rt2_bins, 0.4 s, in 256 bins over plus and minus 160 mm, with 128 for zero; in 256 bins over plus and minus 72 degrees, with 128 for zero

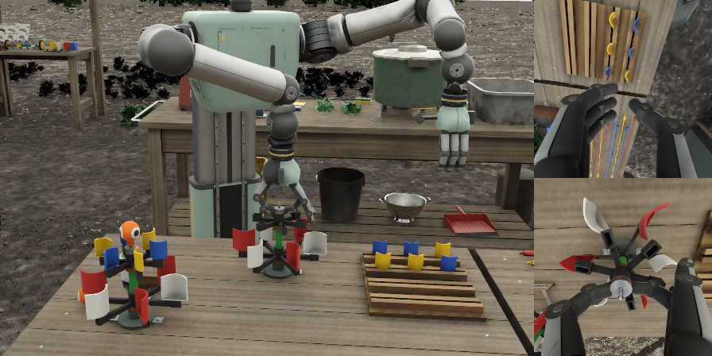R 416 -34 1005, -1 -1 -100, 42 91 -1, 19, tips 0 -21 129, 23 84 143, 0 15 130, -23 78 145. L 558 355 1134, 0 0 -100, -92 39 0, 17, tips 0 18 145, 23 -16 147, 0 -17 147, -23 -16 146. Base. Camera 1661 -599 1550, -87 37 -31, 39 92 1

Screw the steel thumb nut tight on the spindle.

0 128 127 128 128 128 113 247 128 128 128 128 128 128 128 128 128 128 128 128 128 128 128 128 128 128 221 128 128 128 128 128 128 128 128 128 128 128 128 128 128 128
